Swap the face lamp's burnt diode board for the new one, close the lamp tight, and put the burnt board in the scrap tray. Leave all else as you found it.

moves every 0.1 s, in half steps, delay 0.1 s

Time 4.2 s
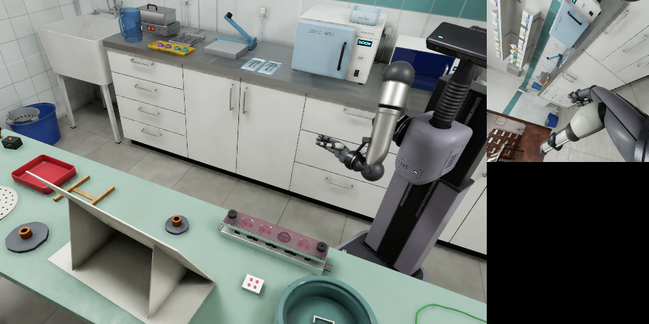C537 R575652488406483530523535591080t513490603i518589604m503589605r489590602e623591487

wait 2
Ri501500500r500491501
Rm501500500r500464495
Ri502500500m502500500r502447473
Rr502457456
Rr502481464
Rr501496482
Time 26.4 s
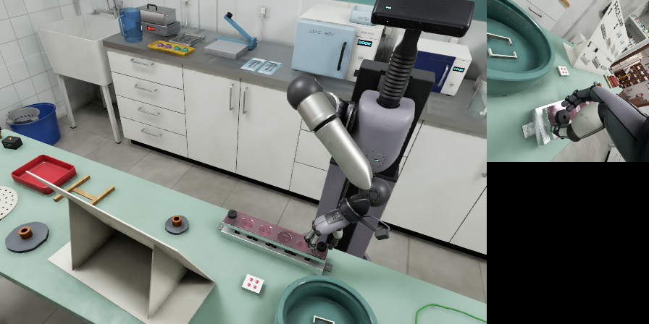C537 R561669387500600500401500510032t513516604i520561606m505561605r492534554e548590438

R501500501501652501500
R501500501501652501500
R501498501500652500500
R501498501500652500500
R501498501500652500500e462544500
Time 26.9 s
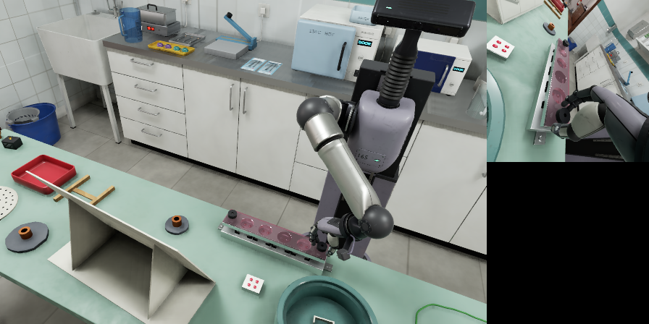C537 R561669388500600500459500591032t513516604i520561606m505561605r492534556e550599431

R500498503501652501500
R501500504501652501500e429526533
R501500504501652501500e408530550
R503498503500652500500e388540571
R503496503500652500500e388532588
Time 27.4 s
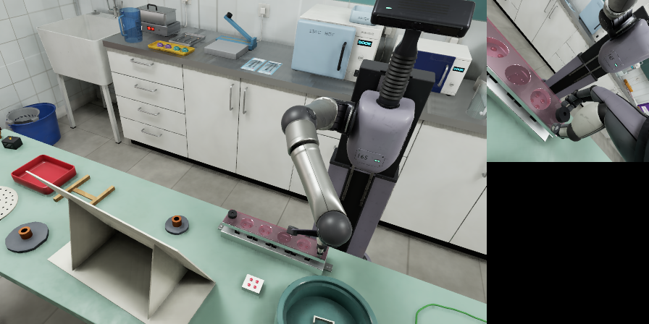C537 R561669388499600500558501581032t513516604i520561606m505561605r492534556e536606438

R501496501499652499500
R501496501499652499500e423478605
R504496502499652499500
R506496500499654499500
R506496500499654499500
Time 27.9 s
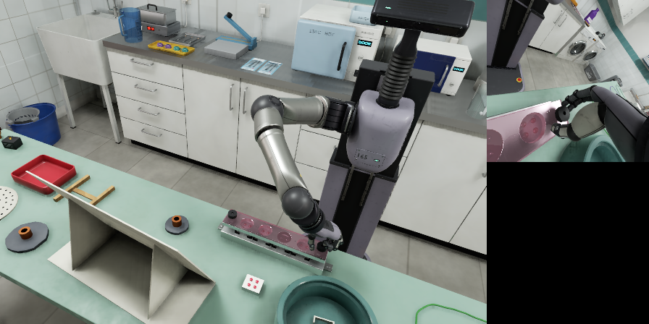C537 R561669388499600501600501490032t513516604i520561606m505561605r492534556e521603457

R507496499497652500500
R507496502499644499500
R504496502497604497500
R499494501496560498500
R497496500
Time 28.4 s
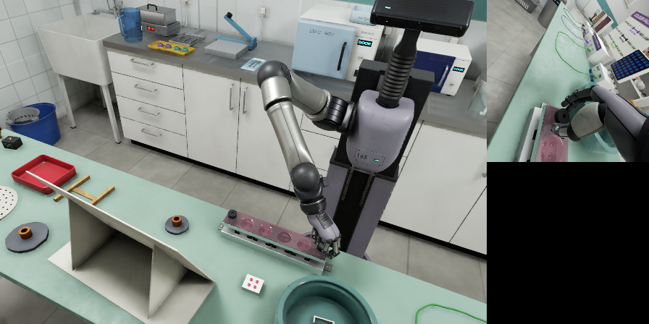C537 R562669388500600501551501414032t513516604i520561606m505561605r492534556e530582464

R497498500500508500500
hold
hold
hold
R503498500500494500500t500509500i500490500m500492500
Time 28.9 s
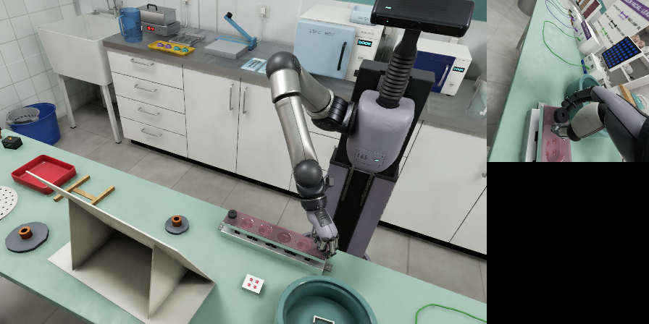C537 R561669388500600501546501411032t513516604i520561606m505561605r492534556e532580464

R501500499500488500500t500503500i500498500m500499500
R500500500500484500500t501509498i499495499m500496499r500500499
R501500499500474500500t500499500i500494500m500495500r501500500
R503500497500440500500t500499500i500494500m500496500r500500501e440578504
R503500497500402500500i500500499m500496500
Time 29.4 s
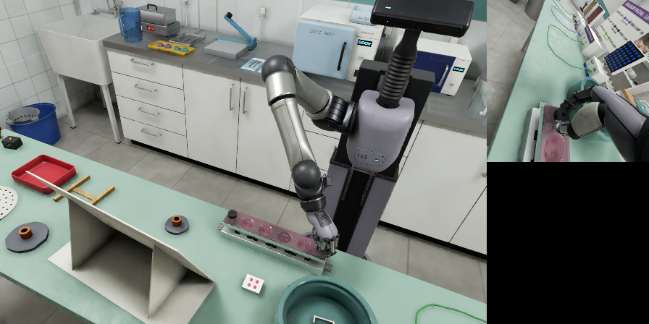C537 R561669388500600501555501416022t513520604i520555606m505555605r492534555e526587465

R499500499500370500500t500506499i499496499m500499500r499500500
R496498498499356499500t500514497i499493498m500496498r500500498
R499498499500350497500t500520495i498489497m500493497e509590418
R503498500500348497500t501518495i498485495m500492496r500500497
R504498502500348497500i498484495m500491497
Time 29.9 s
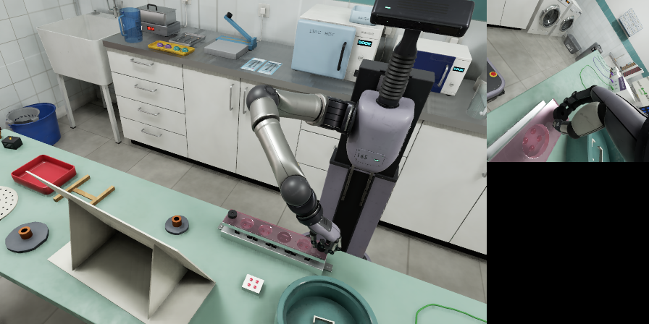C537 R561669387499600500599501489018t514523604i520555606m505553604r492534554e521607454

R504498502500348497500r500500498
R503500503501348499500r500500498
R501500501501348501500r500500498
R500500503501348501500
R499498501501348501500m499492496r500500498e574490447
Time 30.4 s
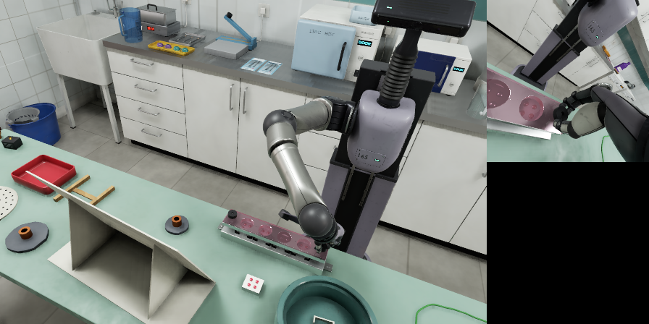C537 R562669388500600500560500580017t513523604i521554606m506552605r491534551e536611436

R500500500501348501500e573460464
R499498499500346503500e573432479
R499498499500346503500t503517495i496484495r500501498e564416495
R499498499500346503500
R497500497500348503500
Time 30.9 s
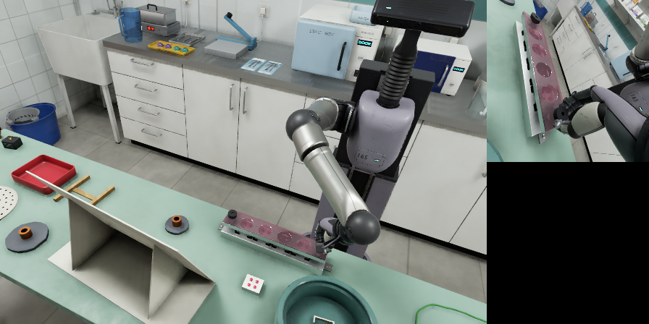C537 R562669388501600500462500592017t513523604i520555606m505552605r491534548e548601432

R497500497499348501500
R497500497499348501500t503517494i498483494r500501499
R499500496499346501500
R500500494499346501500
R500498494500346500500t504519494i498485495m500494498r500501500
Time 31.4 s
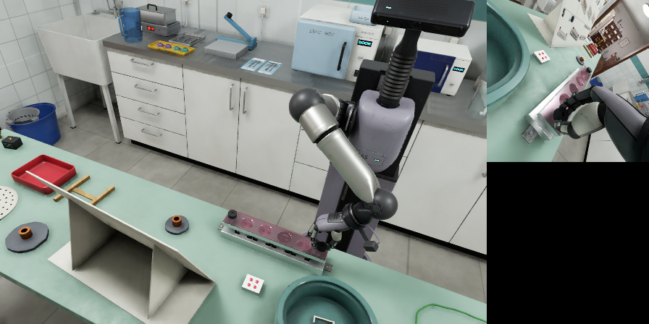C537 R561669389500600500401500514017t512522604i520553606m505551604r491536547e543591440

R503498494500346500500
R504498496500346500500
R504500496500346500500
R506500497499348499500t505521494m500495498
R507500499499352499500
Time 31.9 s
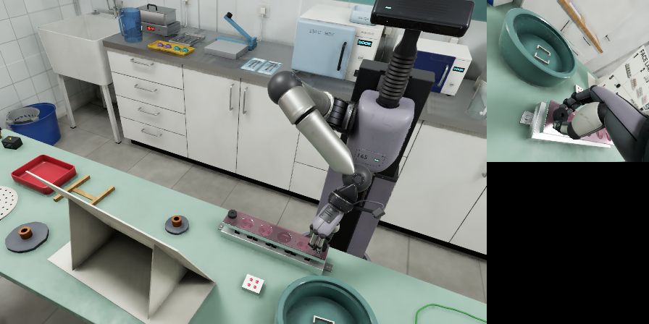C537 R560669388500600501438501422017t513521604i520552606m505550604r491537547e528590457

R508500500499358499500e455508575
R507500499497392500500
Re495490524
R506500500497472500500
hold
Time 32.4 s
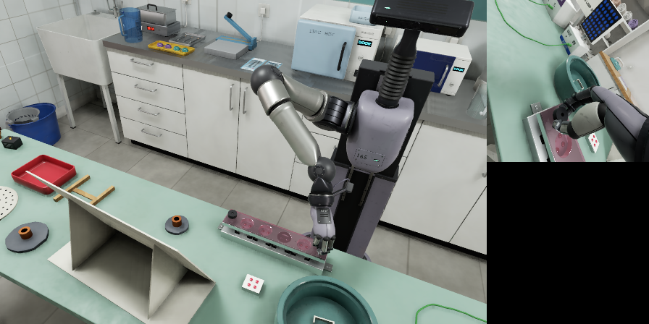C537 R561669388500600500509500400017t513522605i520553606m505551604r491537547e523590467

hold
hold
hold
R503498500500500500500
hold
hold
hold
R503498500500500500500t504520494i498485494m500496499
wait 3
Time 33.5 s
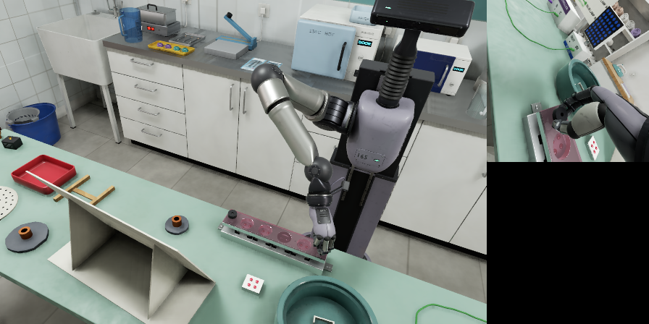C537 R560668388500600500512500401017t514522605i521553606m505550605r491537547e522590468

R507500502501506501500t502516495i497488495m500497498
R508502503501520501500t501506499i499495499m500499500
R510502502503560500500t500499500i500501500m500501500e511502474
R508500500501600499500t501498500i501502500m500502500
R507500499500632500500t502497500i500503500m500503500
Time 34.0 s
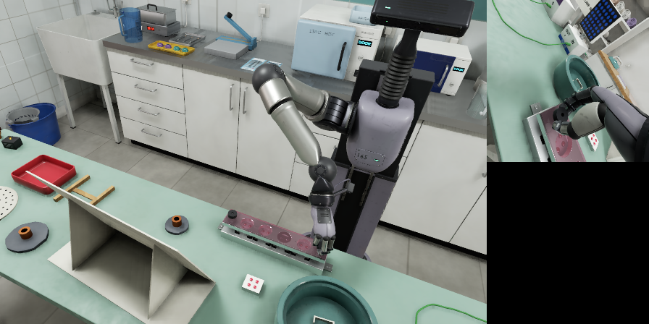C537 R561669388500600501488501401022t513519605i521554606m505553605r491537547e524590465

R504500499499648501500t502496500i500504500m500503500
R501498499497654503500t500495500i500508500m500508500r500498503
R500498500497654503500t499498500m500508500r500499504
R501498501498654504500i499504500r500499504
R501498501500654503500t499501500i499501499m500502500r500499505
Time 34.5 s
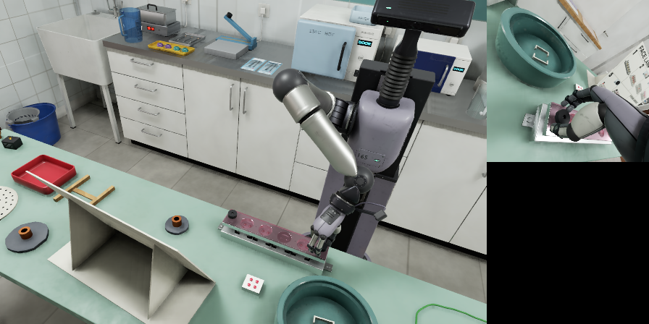C537 R561669387501600500409501458034t514515605i521563606m505563605r491535551e539587447

R504498502500654503500t499501500m500499500
R504498502501654501500r500499503
R503498503501652501500
R503498503501652501500r500500501
R501500501501650501500i500499500
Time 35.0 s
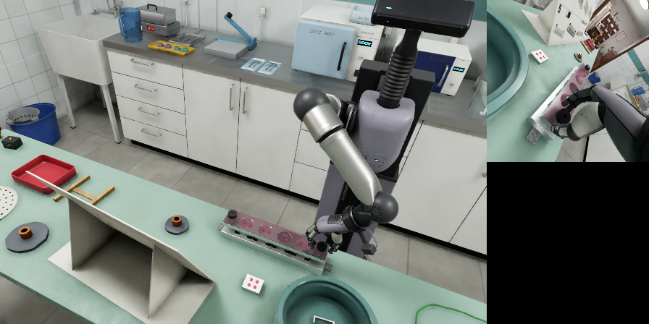C537 R561669388500600500419500559033t513516605i520562605m505562605r491534555e550594434

R501500501501652501500
R500500503500652500500
R500498503500652500500e462542503
R501498504500652500500
R503498503500652500500
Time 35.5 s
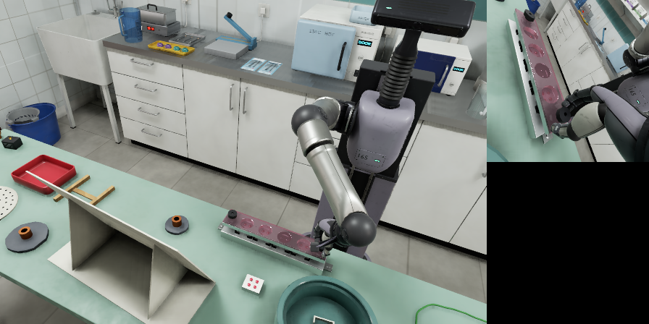C537 R561669388500600499510501599033t513516605i520561605m505562605r491534555e546603432

R503498503500652500500e412524549
R503498503501652499500e393534570
R501498504501652499500e385538588
R500496503501652499500
R501496501500652500500
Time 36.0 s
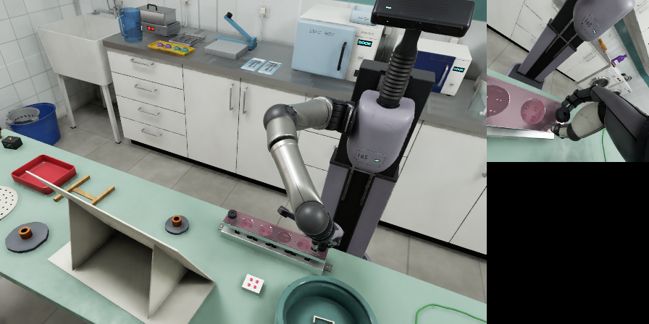C537 R561669388499600501591500541033t513516605i520561605m505562605r491534555e527608445

R504494499497652500500
R506496500497652500500
R506496500497652500500
R508498500499652499500
R508498500497644497500
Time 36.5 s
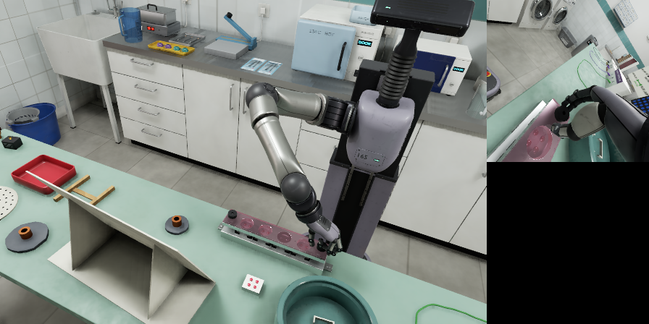C537 R561669388498600501581502442033t513516605i520561605m505562605r491534555e520597464

R504496502497606497500
R499494501496562498500
hold
hold
hold
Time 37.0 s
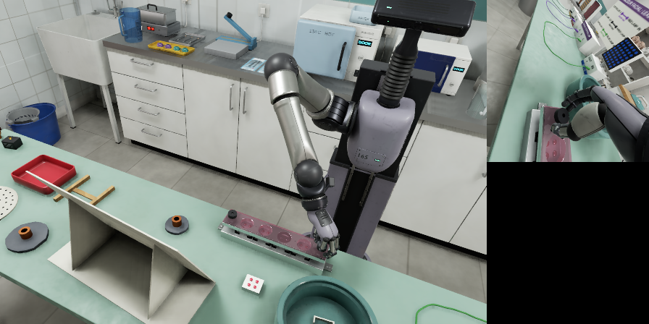C537 R561669388500600500546500411033t513516605i520561605m505562605r491534555e531581465

hold
R504498499500494500500t500509500i500493500m500492500
R504498499500488500500t500512500i500489500m500488500
R501500499500482500500t500505500i500496501m500497500
R501500499500474500500t500505498i500501500m500501499
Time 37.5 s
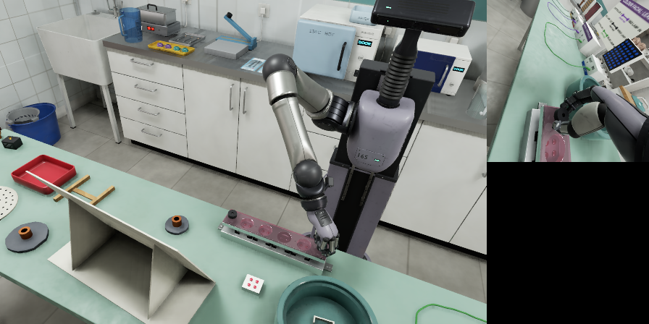C537 R561669388500600500550500413021t513521605i520555606m505555606r491534555e528583465

R503500497500440500500t501513495i499498498m500498497r500500498e442584502
R502500496500402500500t501520493i499494497m500494496
R499498496500370500500t501519494m500494498r500500498
R499496496500354497500t500520494i499494498m500493498r500500498
R502496496500350497500t499518494i499493498r500500498
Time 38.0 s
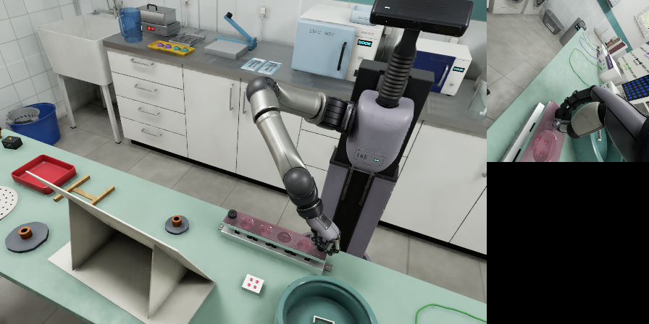C537 R561669388498600501591502459019t516524604i520556604m505555604r491534553e519602461

R504496496500348497500i499491498r500500498
R504498496500348497500r500500498
R506498497500346497500t497516495r500500498
R506498497500346497500
R506498500501346499500m500491497r500501498
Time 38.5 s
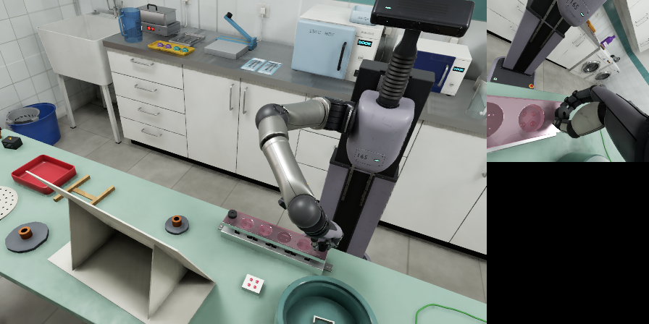C537 R561669388499600499582501558018t515525604i520556605m505555605r491534550e529611442

R506498500501348499500
R506498500501348501500e577486445
R506498500501348501500r500501498e578454463
R506496500501346501500e571432480
R504496502501346501500e565416494
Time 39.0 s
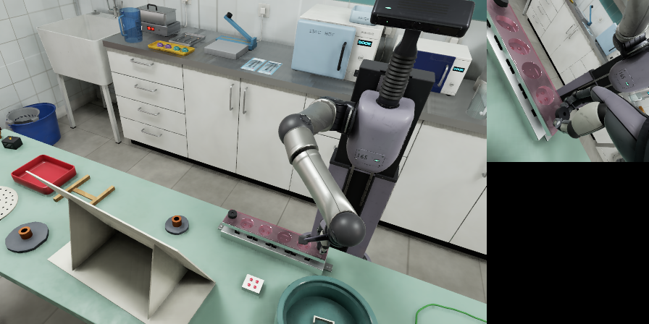C537 R561669388500600499492501600018t514524604i520555605m505556605r491536547e544606432

R503498500501346501500
R501498501501346501500
R501498501501346501500
R501496501501348501500e481444545
R501498501500348500500
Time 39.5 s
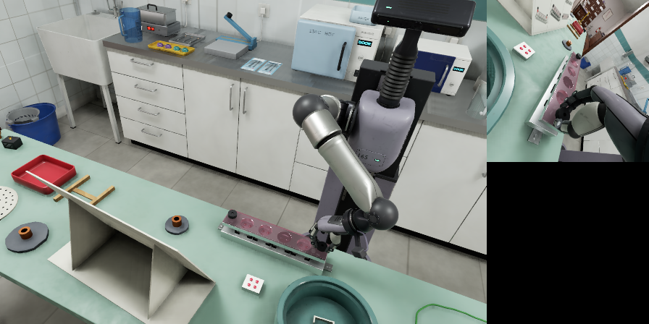C537 R561669388500600500410500543018t513524604i520555605m505556605r491536547e547594436

R499498501499350501500
R499498501500350500500
R499498501500350500500t501518494i499494498
R500498500500348500500
R500498500500348500500
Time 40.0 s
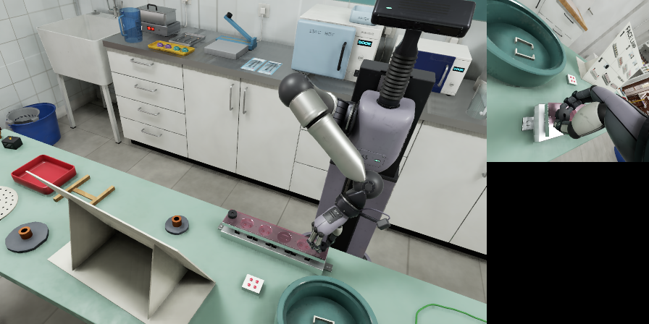C537 R561669388500600501417501444018t513523604i520554604m505555605r491536547e536587450

R500498500500350500500
R500498500499354501500
R501498499499360499500e449514575
R500496497497394500500
Re491494525
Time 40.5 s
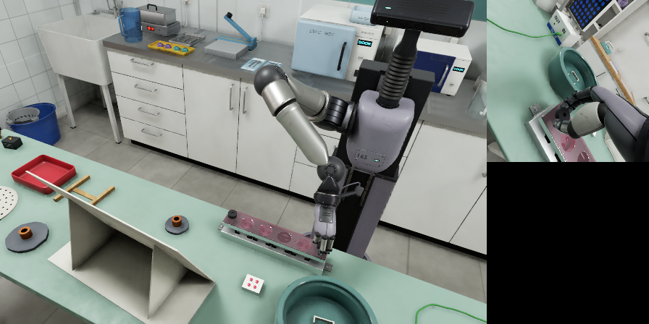C537 R562669388500600501500501400018t513524604i520554605m505555605r491536547e523590466

R499496496497474500500
hold
hold
hold
hold
R501500499500500500500
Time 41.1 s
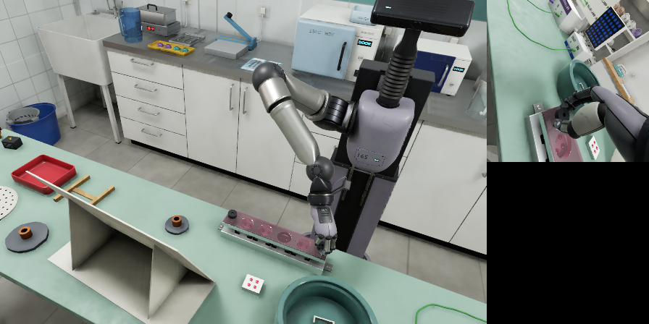C537 R561669388500600500513500401018t514524604i520554605m505555605r491536547e523589467

hold
hold
Rt501518494m499491496
R503500500500500500500
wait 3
R500498497500508500500t501514496i499495499m500493497
R502498496500522500500t500505499i500498500m500497499
R502498496501560499500t500499500i500501500m500501500e511500476
R502498496501600499500t500498500i500502500m500502500
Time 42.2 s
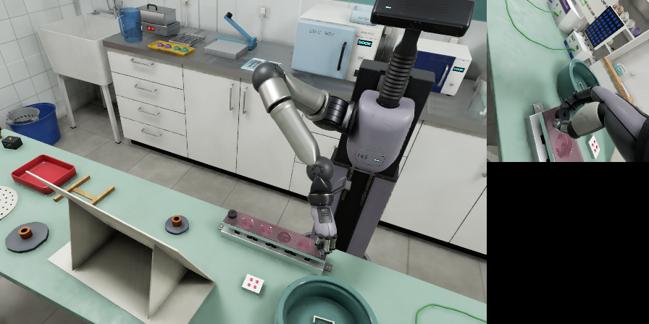C537 R561668388500600500507500400020t513523604i520555605m504555605r491536547e524589466

R502498496500632500500t500498500i500504500m500503500
R502496496499648501500t500497500i500504500m500504500
R504496496497652503500t501497500e586484404
R503498497497654503500i500501500
R503500500500654503500t501499500
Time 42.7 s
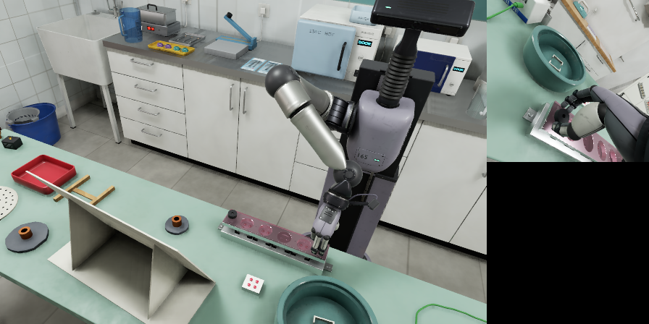C537 R561668387501600500426501432029t513518604i520559605m505560605r491536547e536586450

R501500501501654501500t500499500i500501500m500501500r500499504
R503498503501652501500t499499500i500502500
R503498503501652501500m501501500r500499504
R503498503501652501500r500499505
R503500503501652501500
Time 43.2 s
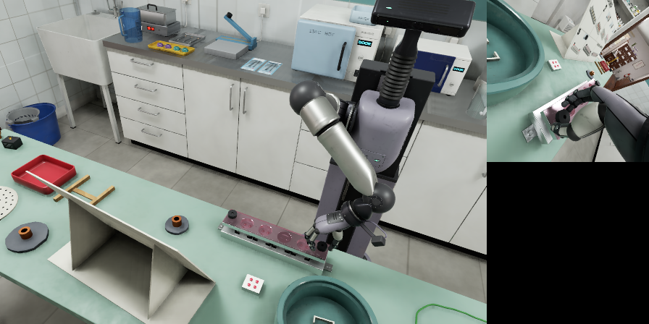C537 R561668387500600500405500531031t513517604i520561605m505561605r491535551e549592436

R501500501501650501500r500500503
R501500501500650500500r500500502
R501498501500650500500
R501498501500652500500
R500498503501652501500
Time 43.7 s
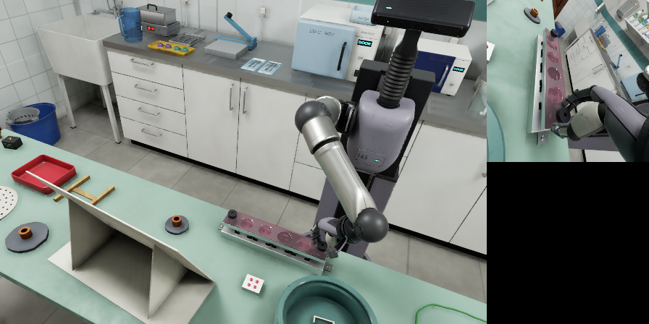C537 R561668388500600500479500598032t513517604i520561605m505561605r492534555e548601431

R501498504501652501500e431524531
R501498504501652501500e406532549
R503498503500652500500e386542574
R503498503500654500500e386534589
R501496501499654499500
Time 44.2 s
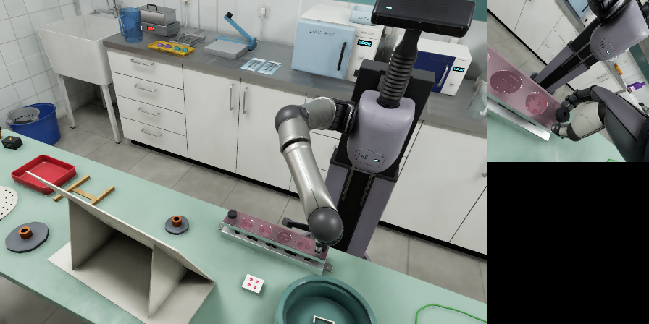C537 R561669388499600500574501568032t513517604i520561605m505561605r492534556e531607441

R503496500499654499500
R506494500499652499500
R506496500499652499500
R506496500499652499500
R508496500499652499500
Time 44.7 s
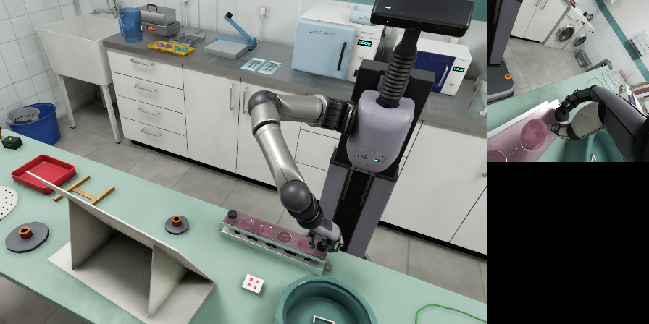C537 R561669388498600501595502469032t513517604i520561605m505561605r492534556e520601461

R508496500497644497500e581350528
R504496502497606497500
R497494500
R494496500497526500500
hold
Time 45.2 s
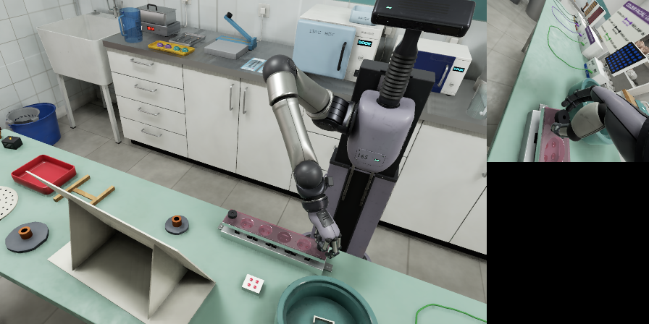C537 R562668388500600501547500412032t513517604i520561605m505561605r492534556e531581465

hold
hold
hold
R503498500500494500500t500509500i500493500m500492500
R500498500500488500500t500512500i500489500m500489500
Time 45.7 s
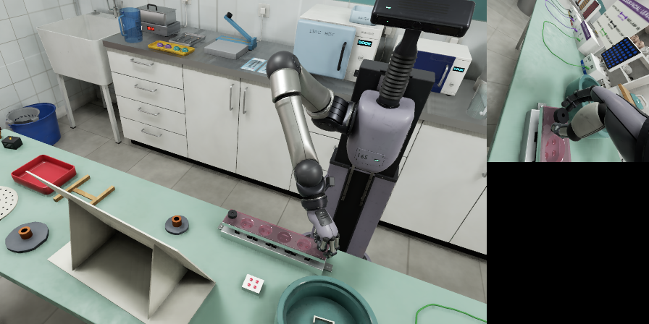C537 R561668388500600500546500411031t513517604i520561605m505561605r492534556e532580464

R500498500500482500500t500504500i500496501m500497501
R501498499500474500500t500504498i499502499m500502499r500500499
R503500497501440501500t500512496i499498498m499499498r500500497
R502500496501402501500t501518494i499494498m499494497
R499498496500370500500
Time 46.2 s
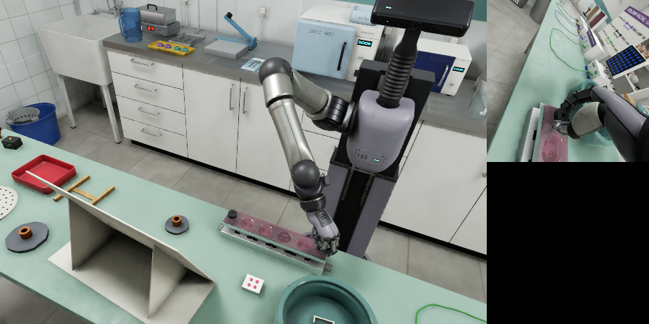C537 R562668388499600501569502428019t514522604i519554604m505555604r492534553e523592465

R499498496499356499500t500520494i499494499m500494498r500500498
R502498496500350497500t498518494i499493498m500493498r500500498
R504498496500348497500i499492498r500500498
R504498496500346497500r500500498
R504498496500346497500i499491497r500500498
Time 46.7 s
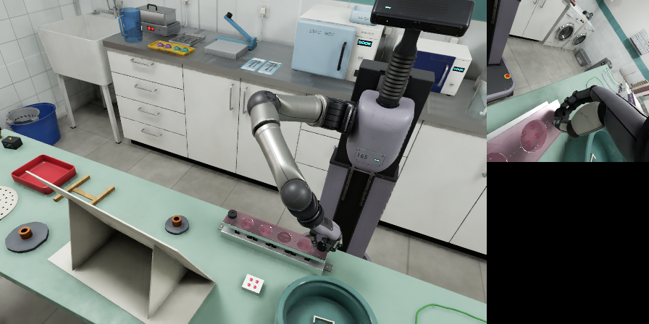C537 R561668388498600500600502509018t516525604i520556605m505555604r492534551e524608450

R506498497500346497500t496516495r500501498
R506498497501348499500
R506498497503348500500
R507498499501348501500r500501498e578484446
R507498499501346501500e576458462
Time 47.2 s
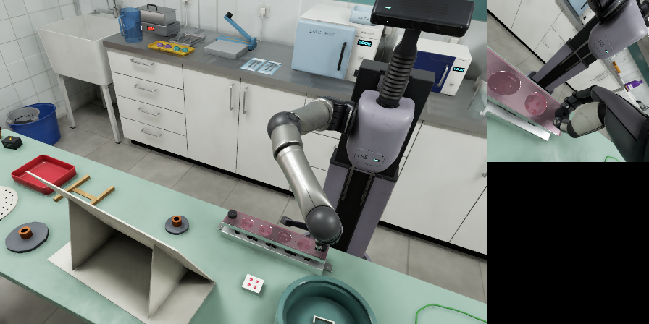C537 R561668388500600499542500591018t515525604i520555605m505556605r492535548e539611434

R506498500501346501500e571432480
R506498500501346501500e567416495
R504498502501348501500
R503498503501348501500
R501498501501346501500e499438534
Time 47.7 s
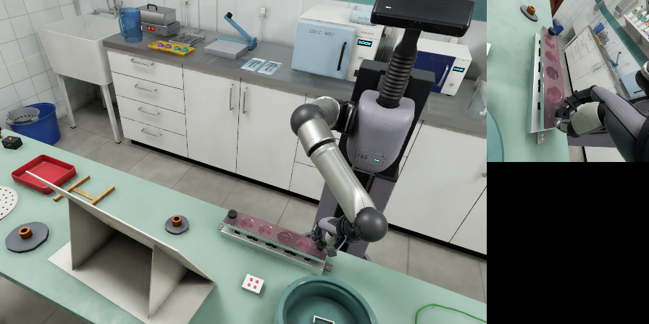C537 R561668388501600500444501583018t514525604i520555605m505556605r492536547e549597433

R501498501500346503500
R501498501499346501500t498516495i499492498m500491496r500501500
R500498503500348500500
R499498501500348500500
R499498501500350500500
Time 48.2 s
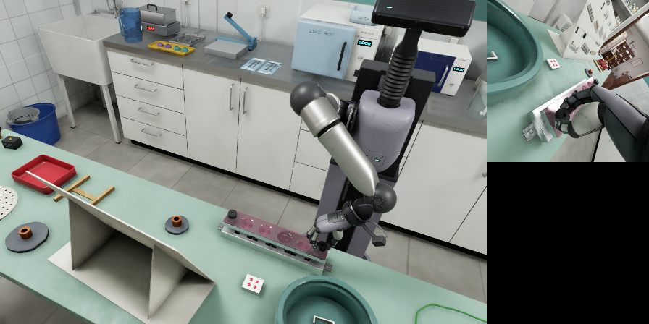C537 R561668388500600500400500492018t513524604i520554604m505555604r491537547e542588443

R500498500500350500500
R500498500500350500500
R500498500499350501500
R500498500499352501500
R500498500500358500500t500518494
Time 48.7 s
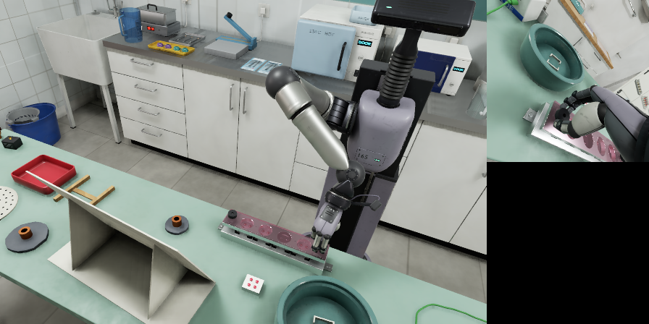C537 R562668388500600501456501410018t512523604i520553604m505555604r491537547e527588461

R499498499497394500500e474504549
R499496496496438498500
R499496496
hold
R499498496
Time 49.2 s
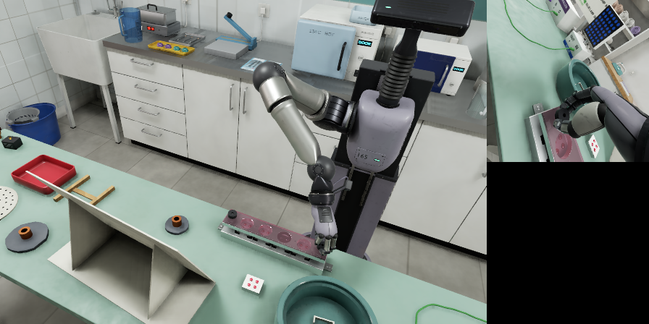C537 R562668388500600500511500401018t513524604i520554604m505555604r491537547e523589467

hold
R501500499500500500500
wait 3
R500498497500508500500t500513496i499495498m500494498
R500498494500520500500t500504499i500499499m500498499
R502498496501552501500t500499500i500501500m500501500
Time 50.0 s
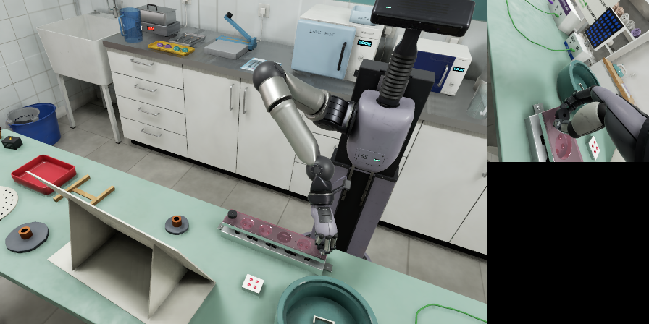C537 R562668388500600500510500401018t513523604i520554604m505555604r491537547e524589467

R502498496501588501500t500498500i500502500m500502500
R502498496500614500500t500498500i500504501m500504500
R502498496499628501500t500496500i500505500m500505500e562480426
R503498497497632500500t501496500i500505501m500503501r500499504
R501498499499634501500t501497500m500502501
